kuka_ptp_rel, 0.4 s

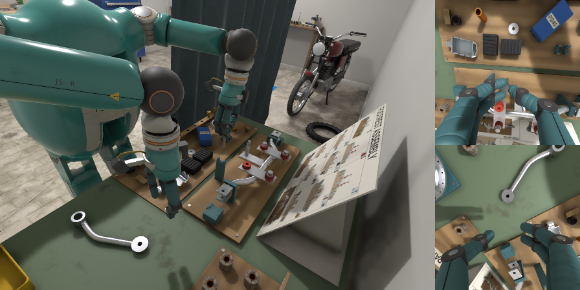R joints 106 56 -92 88 105 -78 -102, 521 -173 968, 0 1 -100, -90 44 0, 43, tips 0 -31 146, 12 29 146, -12 29 147. L joints 85 47 -54 94 88 -99 -26, 488 112 987, -1 -7 -100, -1 100 -7, 2, tips 0 10 145, 12 -9 146, -12 -9 146. Torso joints 472. Base. Camera 762 -406 1346, -41 71 -57, 83 55 9

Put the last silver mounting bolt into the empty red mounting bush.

R: PTP_REL {A1 0.02, A2 0.01, A3 0.00, A4 0.05, A5 -0.01, A6 0.00, A7 0.05}
R: GRIP(43.1)
L: PTP_REL {A1 6.87, A2 -8.99, A3 -1.47, A4 -23.73, A5 -2.39, A6 -0.52, A7 -13.05}
L: GRIP(0.0)
